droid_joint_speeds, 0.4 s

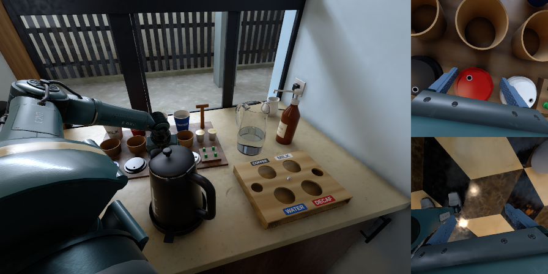R joints 3 36 -88 48 -160 13 -113, 91 -360 487, 0 -1 -100, 2 -100 1, 110. L joints 90 82 -122 86 -106 49 68, 401 586 884, 18 24 -96, 80 -60 0, 95. Torso joints 478. Base. Head 44 37. Camera 91 59 1421, 58 56 -60, 69 -72 0

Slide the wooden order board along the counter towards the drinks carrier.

[0.00, -0.01, 0.00, -0.02, 0.00, -0.01, 0.00, 0.00, 0.15, 0.16, 0.13, 0.17, -0.05, 0.27, -0.06, 0.13, 0.001, -0.001, -0.001, -0.001, 0.00, 0.00]
